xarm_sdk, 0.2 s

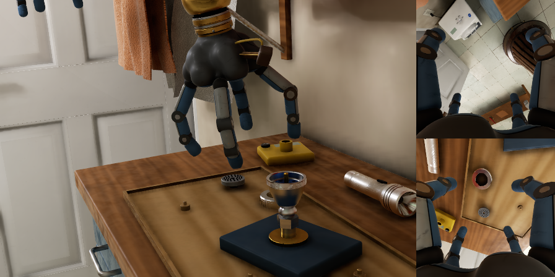R 734 -38 117, 18 4 -98, -91 38 -15, 147, tips 0 -87 179, 81 0 179, 0 80 179, -83 0 179. L 382 453 348, 7 -4 -100, 27 -96 5, 195, tips 0 110 179, 110 0 179, 0 -110 179, -110 0 179. Camera 519 -906 355, 18 95 -26, 98 -20 -7
right.set_servo_cartesian([734.1, -38.4, 116.5, -171.1, 6.1, -111.4])
right.set_gripper_position(640)
right.move_thumb(0.0, -86.7, 179.1)
right.move_index(80.7, 0.0, 179.3)
right.move_middle(0.0, 80.0, 179.0)
right.move_ring(-82.6, 0.0, 179.4)
left.set_servo_cartesian([382.5, 453.3, 347.8, 177.0, -3.1, 15.8])
left.set_gripper_position(850)
left.move_thumb(0.0, 109.8, 178.8)
left.move_index(109.8, 0.0, 178.8)
left.move_middle(0.0, -109.9, 178.8)
left.move_ring(-109.9, 0.1, 178.8)

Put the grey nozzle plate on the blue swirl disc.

right.set_servo_cartesian([733.2, -28.3, 114.4, -174.3, 4.1, -112.4])
right.set_gripper_position(562)
right.move_thumb(0.0, -78.8, 179.0)
right.move_index(69.7, 0.0, 179.3)
right.move_middle(0.0, 67.9, 179.0)
right.move_ring(-72.1, 0.0, 179.4)
left.set_servo_cartesian([382.2, 453.1, 348.0, 177.0, -3.1, 15.8])
